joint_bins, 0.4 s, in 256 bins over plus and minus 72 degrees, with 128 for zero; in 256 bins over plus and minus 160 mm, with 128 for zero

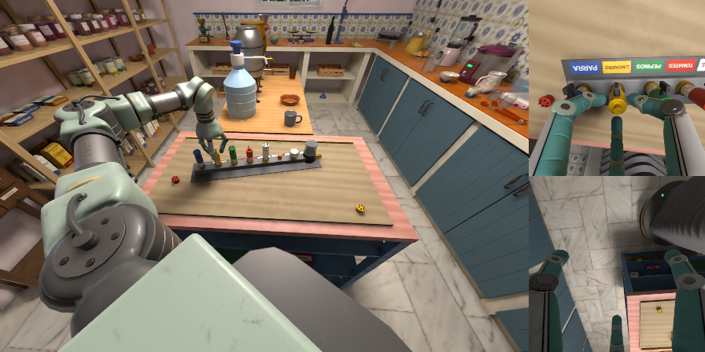R joints 108 69 -85 112 -127 138 83, 396 -381 268, 0 0 -100, 0 100 0, 142, tips 0 -82 147, 71 41 147, -71 41 147. L joints 94 82 -97 91 -123 106 -38, 403 562 114, 0 0 -100, 97 -24 0, 37, tips 0 26 146, 22 -13 146, -23 -13 146. Torso joints 359. Base. Head 39 46. Camera 87 51 574, 54 43 -73, 62 -78 0

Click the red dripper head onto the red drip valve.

128 128 128 128 128 128 128 255 128 128 128 128 128 128 128 128 128 141 136 132 131 115 153 110 71 128 128 128 128 128 128 128 128 128 128 128 128 128 128 128
